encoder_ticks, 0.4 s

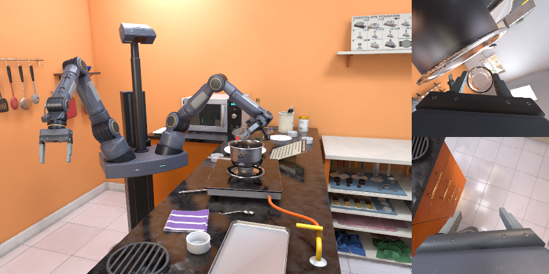R joints 33 0 5 109 -20 38 0, 409 -445 1071, 40 -15 -91, -34 -94 0, 88. L joints 24 36 -29 79 75 99 13, 522 366 1106, 49 -86 -16, 74 31 60, 59. Torso joints 546. Base. Camera 1684 -409 1430, -87 43 -24, 44 90 -1
2427,2042,2108,3291,1821,2478,2045,88,2317,2455,1715,2949,2904,3169,2200,59,546,0,0,2048

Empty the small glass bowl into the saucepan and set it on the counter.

2427,2042,2108,3291,1821,2478,2046,88,2330,2463,1724,2947,2917,3184,2204,53,546,0,0,2048
